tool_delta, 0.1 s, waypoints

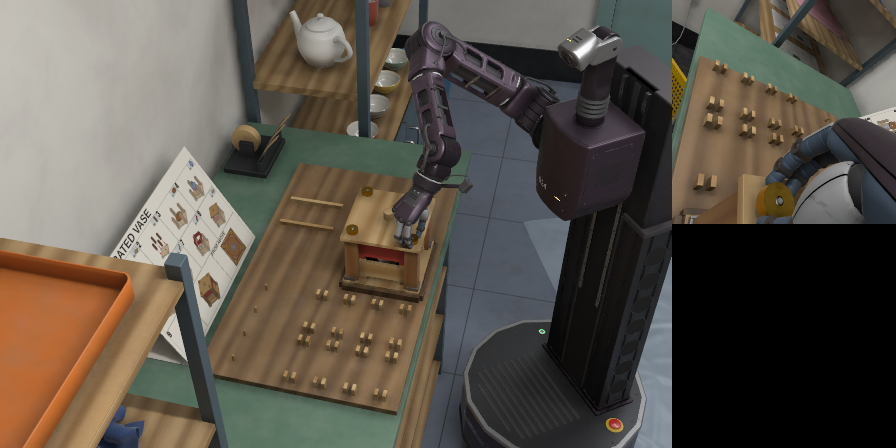R 117 1281 1374, 1 100 1, -74 1 -67, 19, tips 12 24 104, 21 55 106, 5 56 105, -8 35 48, -18 34 43. Base. Camera 1468, -3 67 74, 100 4 0

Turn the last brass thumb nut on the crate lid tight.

R500500499499500557486t501512497i498493498m499494498r500500501l500500500 B500500500
